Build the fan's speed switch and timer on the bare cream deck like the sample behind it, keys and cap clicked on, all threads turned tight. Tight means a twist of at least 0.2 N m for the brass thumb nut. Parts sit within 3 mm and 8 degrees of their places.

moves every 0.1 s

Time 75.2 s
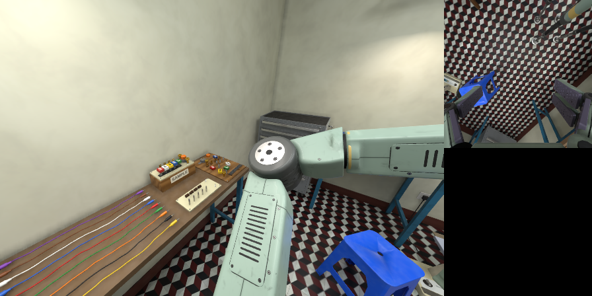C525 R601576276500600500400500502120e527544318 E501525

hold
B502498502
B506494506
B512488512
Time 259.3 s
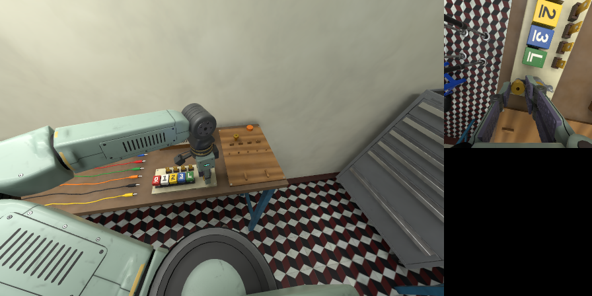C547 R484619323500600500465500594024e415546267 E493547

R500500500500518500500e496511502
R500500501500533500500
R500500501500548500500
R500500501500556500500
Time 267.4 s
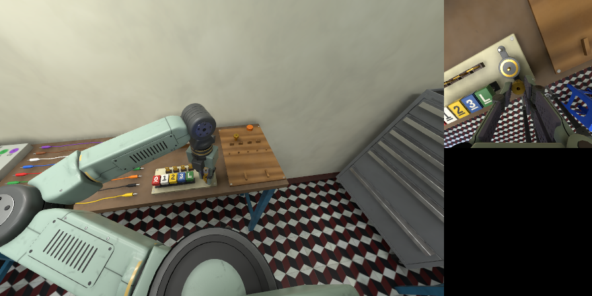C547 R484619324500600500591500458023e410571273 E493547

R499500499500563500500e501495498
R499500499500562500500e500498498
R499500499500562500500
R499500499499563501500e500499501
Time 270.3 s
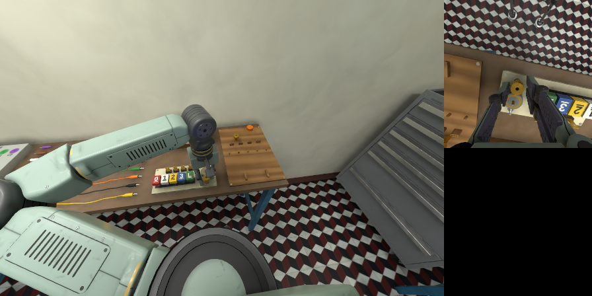C547 R484619323500600500411500455032e411561270 E493547

R500500500500441499500
R500500500501441499500
R500500500501441500500
R500500500500442500500e503489498
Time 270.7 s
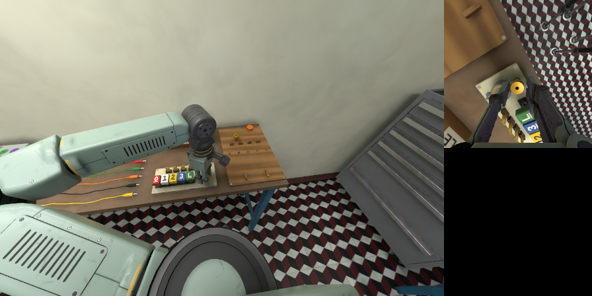C547 R484619323500600500474500403032e413551268 E493547

R500500500500441500500e502494499
R500500500500441500500e498503500
R500499500500440500500e500499499
R500500500501440500500e500501500
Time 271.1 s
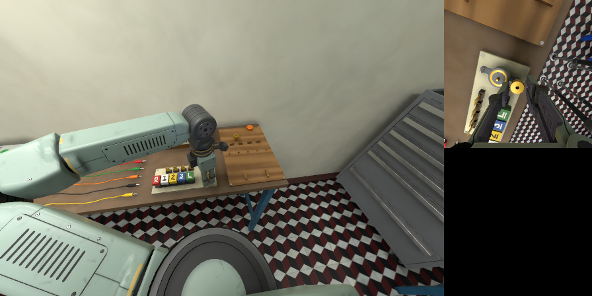C547 R484619323500600500555500416032e413551268 E493547

R500500500501441500500e500499499
R500500500500441500500e499503501
R500500500500440500500e500501501
R500500501500441500500e501497500
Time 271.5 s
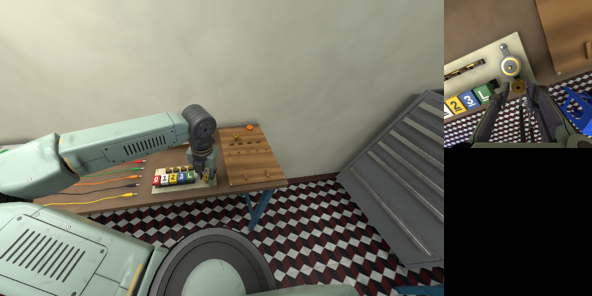C547 R484619323500600500599500485032e413551268 E493547

R500500501501441500500e500499499
R500500501501442500500e500498499
R500500500500447500500e498506502
R500500500500456500500
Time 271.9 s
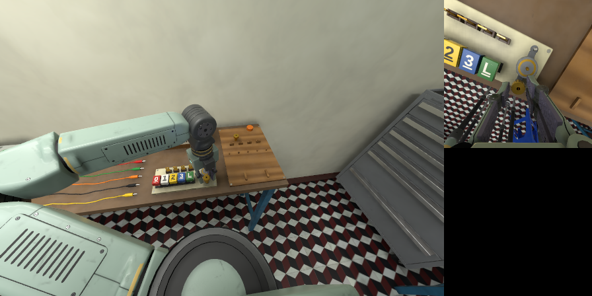C547 R484619323500600500580500561032e413551268 E493547

R500500500500473500500
hold
hold
hold
R500500501500501500481
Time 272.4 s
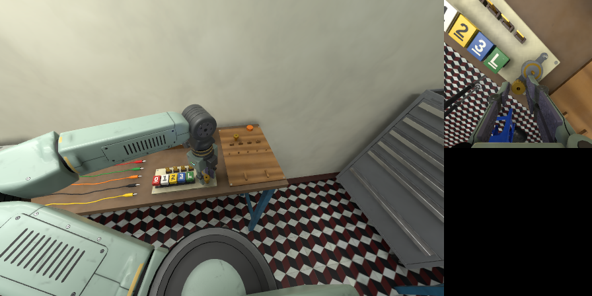C547 R484619323500600500563500578032e413550268 E493547

R500500500500504500500
R500500500500516500500e497511502
R500500500500531500500
R500500500500546500500
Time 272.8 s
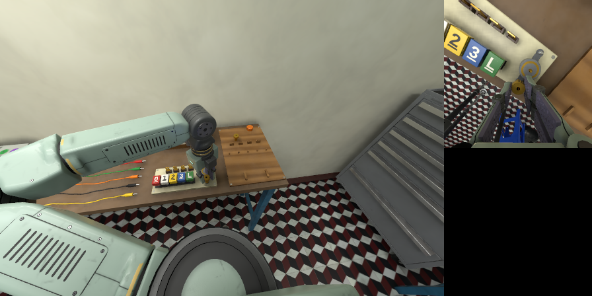C547 R484619324500600500579500562023e412553268 E493547

R500500500500554500500
R500500500499559500500
R500500500499559500500
R500500500499559500500
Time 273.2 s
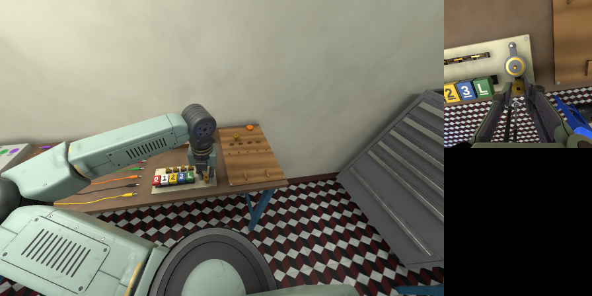C547 R484619324500600500599500487023e411561271 E493547

R500500499500559500500
R500500499500559500500e498522505
R499500499499558500500
R499500499499558500500e500509503
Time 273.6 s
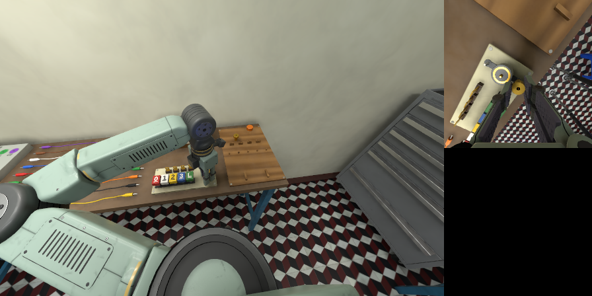C547 R484619324500600500557500418023e410570273 E493547

R499500499499559500500e500500500
R499500499500559501500
R499500500500560501500e500495499
R498500500500559501500e500494498
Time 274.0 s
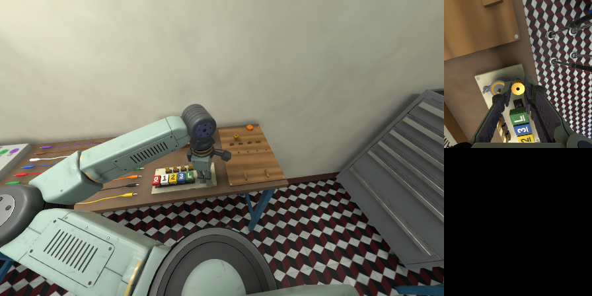C547 R484619323500600500478500402023e410571273 E493547

R498500500500559501500
R498500501500562501500e500499500
R499500500499560500500e500498500
R499500500500553501500
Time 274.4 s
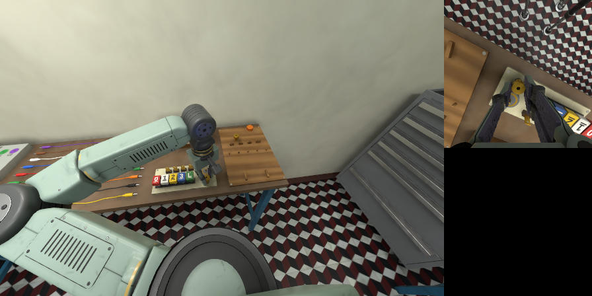C547 R484619324501600500414501449023e410570273 E493547

R498500500500544501500e500503501
R499500501500526501500
R499500500500511500500e500496498
hold
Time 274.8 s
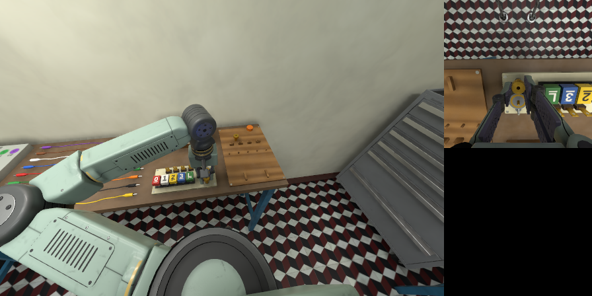C547 R484620324500600500401500488023e410571273 E493547

hold
R498500500500500501515
hold
hold
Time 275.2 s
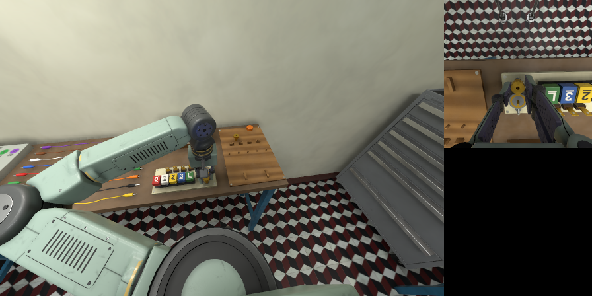C547 R484619324500600500401500489028e410571273 E493547

R500500500
hold
hold
hold
hold
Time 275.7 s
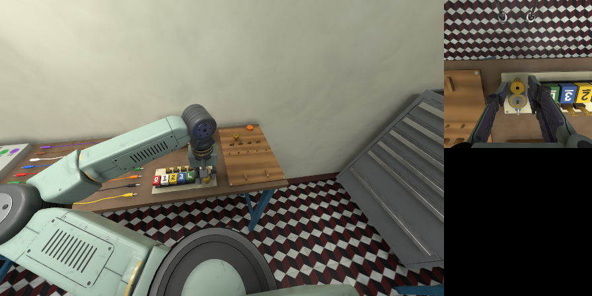C547 R484619324500600500401500489038e410570273 E493547

R500494500
R500488500
R501483502500497500500
R503482505500494499500
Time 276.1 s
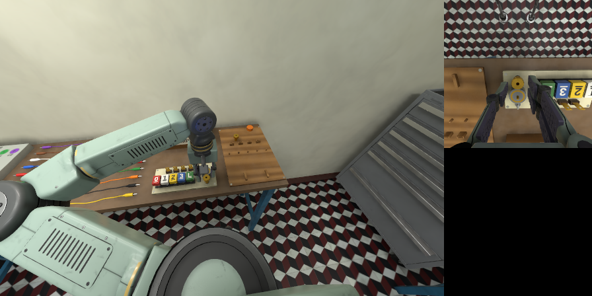C547 R484614324500600500401500486038e410568274 E493547

R506488511500487499500
R509495516500480500500
R513500523500471500500
R516500529500463500500
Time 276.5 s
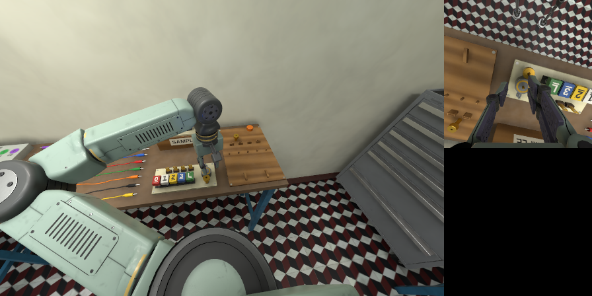C547 R488612332500600500411500455038e414562280 E493547

R519500534500457500500
R520500537500453500500
R521500539501450500500
R521500539501450500500
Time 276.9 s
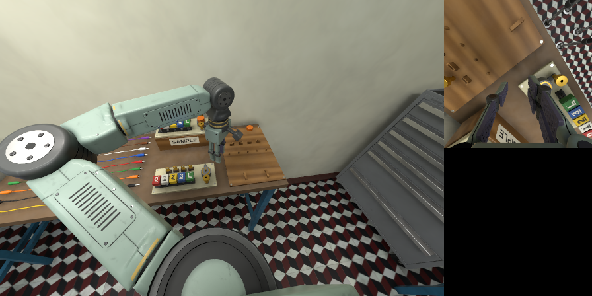C547 R497612347500600499459499409038e422554293 E493547

R522499540501449500500
R521500539501451500500e524498530
R521500539502451500500e524504530
R521501539501450500500
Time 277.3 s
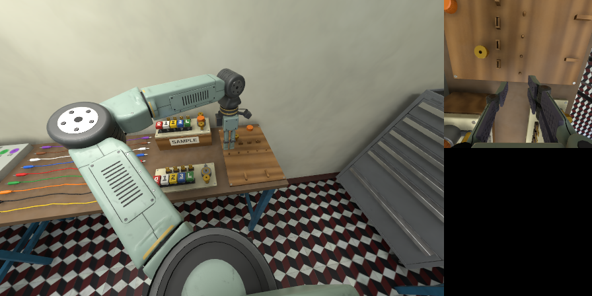C547 R506612363500600499528499404038e434552306 E493547

R521500538501451500500
R520499537501452500500
R518499533502457500500e526501521
R515501528501464500500e520511519
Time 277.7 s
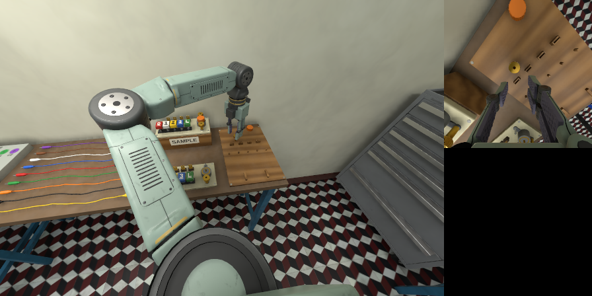C547 R513612378500600500580500440038e446550316 E493547

R511503521501473500500e515511515
R508505515501481500500
R504506508501489500500
R502507503500495500500
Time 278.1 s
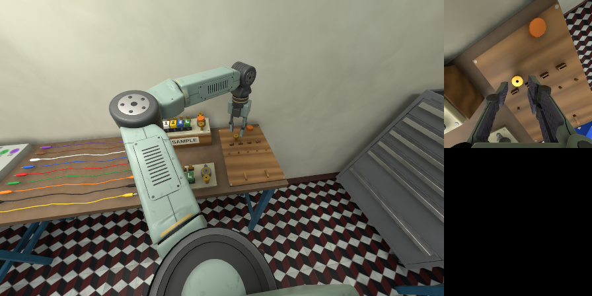C547 R516614383500600500592500461038e451553321 E493547

R501505501500498500500
hold
R500500500
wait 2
R499501501
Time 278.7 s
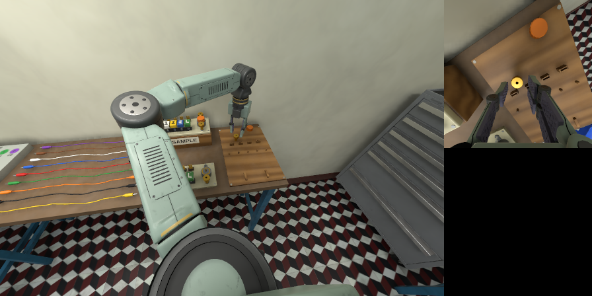C547 R517615383500600500592500462038e451553321 E493547

R499504501
R499510501
R499515500
R499515500
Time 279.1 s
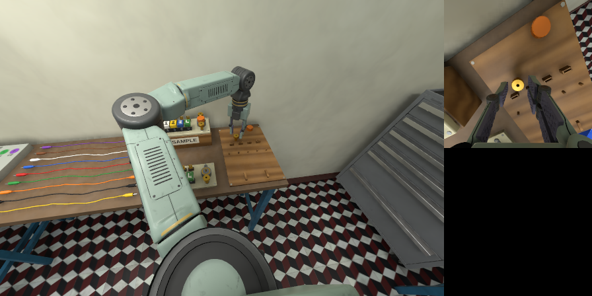C547 R516619384500600500592500462038e451555321 E493547

R500511500
hold
hold
hold
R500500500500499500479
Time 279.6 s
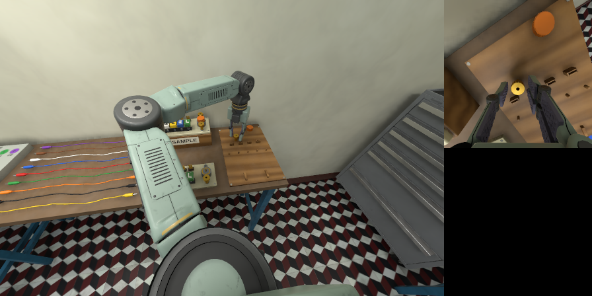C547 R516621384500600500592500462038e451556322 E493547

hold
hold
hold
hold
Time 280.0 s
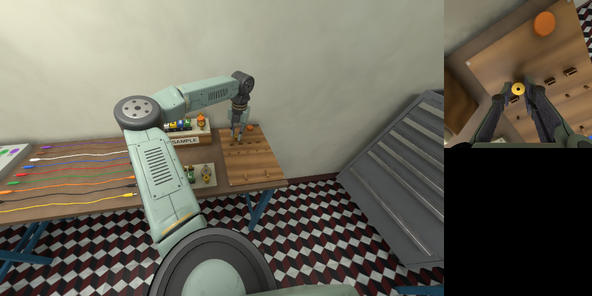C547 R516621384500600500593500463024e451556322 E493547

hold
hold
R500500500500500500490
hold
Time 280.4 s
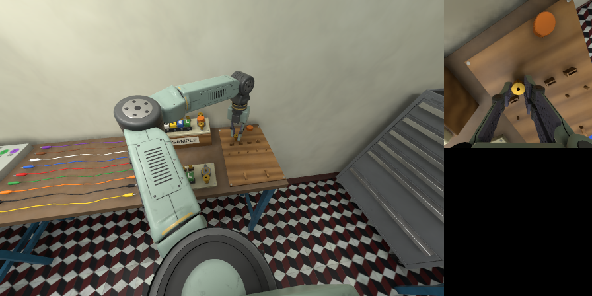C547 R516621384500600500593500463023e451556322 E493547

hold
hold
hold
R500494499
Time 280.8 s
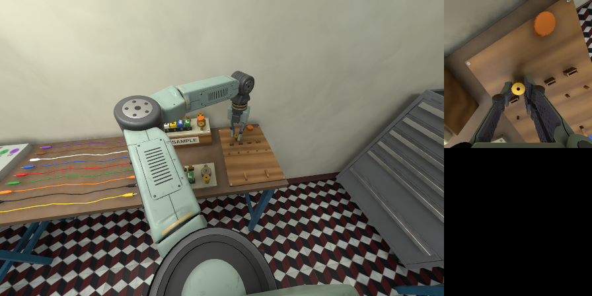C547 R516621384500600500593500463023e451556322 E493547

R499486499500499500500
R497475497500496500500
R495470494500490500500
R490470488500481500500
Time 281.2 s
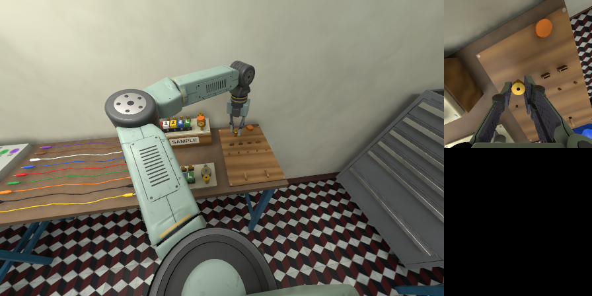C547 R515611382500600500596500472023e450552320 E493547

R486476483500473500500e484489484
R480486477500463500500e477496481
R477496473500456500500e473499478
R475500471500452500500e471504477
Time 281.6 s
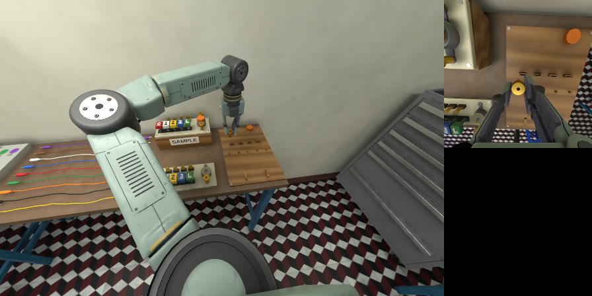C547 R506606372500600501597500526023e441548312 E493547

R475500470499451500500e473500474
R474500470499450500500e473505474
R474500469499450500500e474502471
R474500470500451500500e477495468
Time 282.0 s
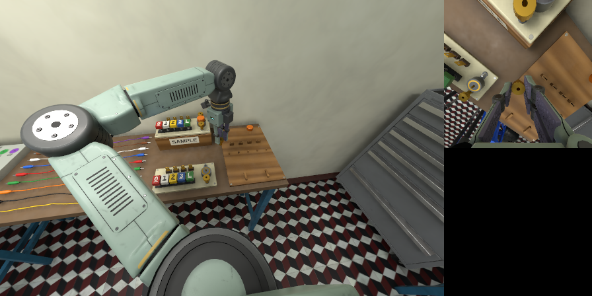C547 R496606359500600500557500582023e430550300 E493547

R474500470500450500500e477500468
R475500470499451500500e479501468
R477501472499454499500e483496467
R480502476499460500500e488489468
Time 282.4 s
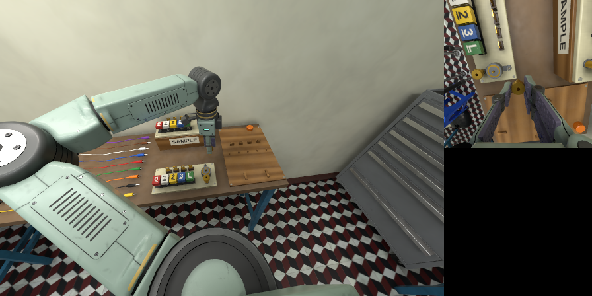C547 R486607347500600500493500600023e421548286 E493547

R484504480500467500500e491491473
R489513487500479500500
R493521492500487500500
R497522497499494500500
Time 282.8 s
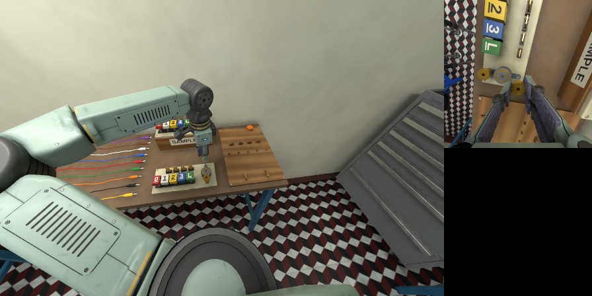C547 R482613342500600500465500594023e418547278 E493547

R499516499
R500509500
R500503500
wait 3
R500501500500499500500
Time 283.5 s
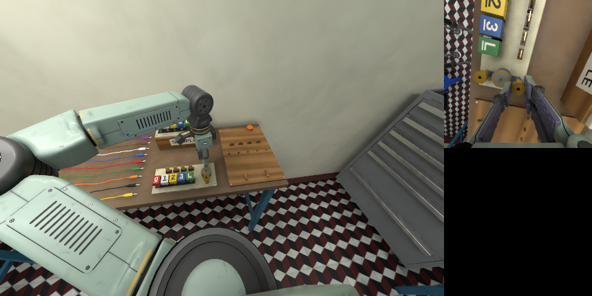C547 R481616342500600500465500594023e417548279 E493547

R500502500
R500504500
R500506500
R500506500
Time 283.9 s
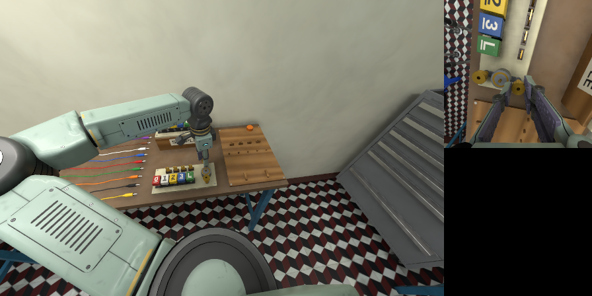C547 R481618342500600500464500593023e417549279 E493547

R500505500500503500500
R500502500501516500500
R500501501500533500500
R500501501500547500500e495518503
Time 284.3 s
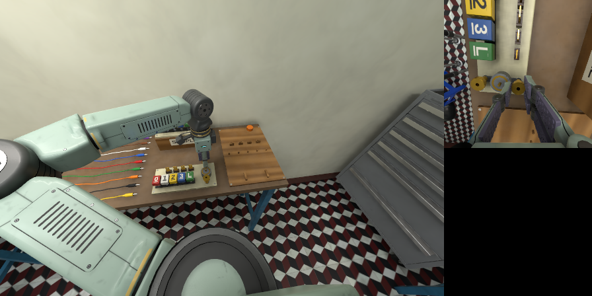C547 R481619342500600500486500599023e417551280 E493547

R500501500500556500500
R500501500500559500500
R500501500500561500500
R500501500500561500500
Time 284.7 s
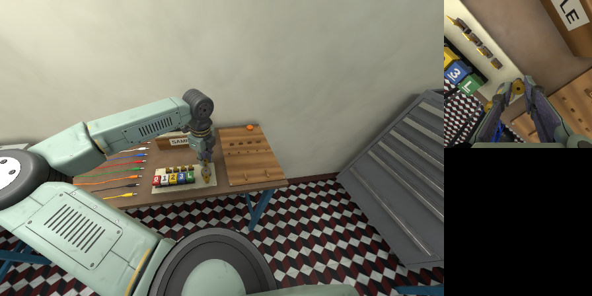C547 R481618342500600500562500579023e415558281 E493547

R500501500500562500500e497521504
R500501500499561500500
R500501500499560500500
R500501500499562500500
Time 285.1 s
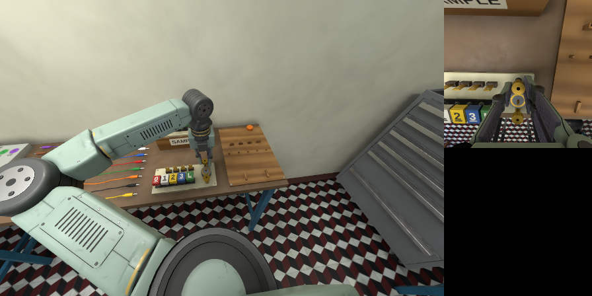C547 R481619342500600500600500505023e414566283 E493547

R500501499499561500500
R500501499499561500500
R500501499499561500500e500504501
R500501499499560500500e500499500
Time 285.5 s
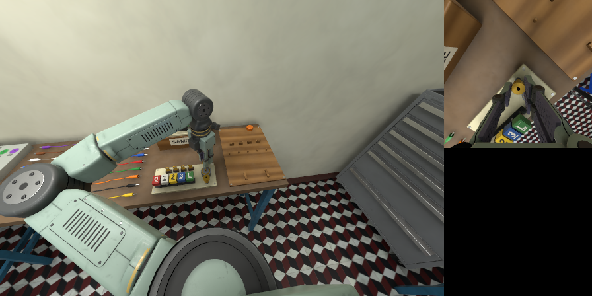C547 R481618343500600500568500427023e414570284 E493547

R500501499499561500500
R499501499499561500500
R499501499499560500500e500497499
R499501499500560501500e500493498
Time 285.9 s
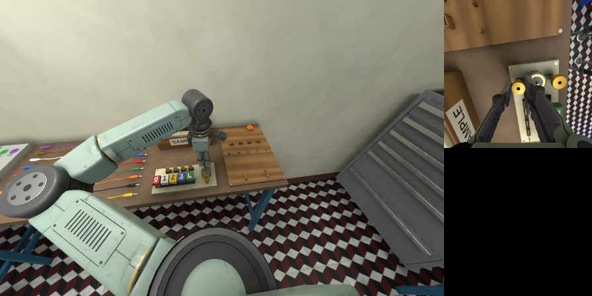C547 R482619342501600500490500401023e414571284 E493547

R499501499500560501500
R499501499499560501500e500506502
R499501499499560501500e500495499
R499501500499560501500e500493499
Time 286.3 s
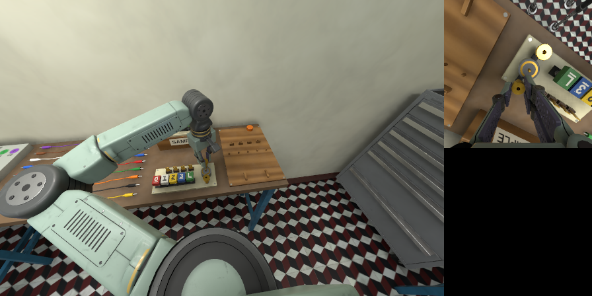C547 R482619342501600501418501443023e414571283 E493547

R499501500499561501500
R498501500499560501500
R499501500500560501500
R499501500500553501500
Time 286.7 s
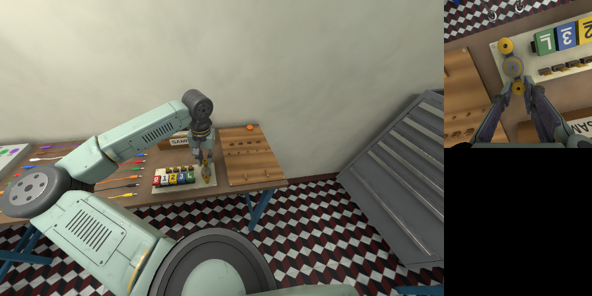C547 R482619342501600500403501524023e414573284 E493547

R499501500500544501500
R499501500500526500500
R499501500500510500500
hold
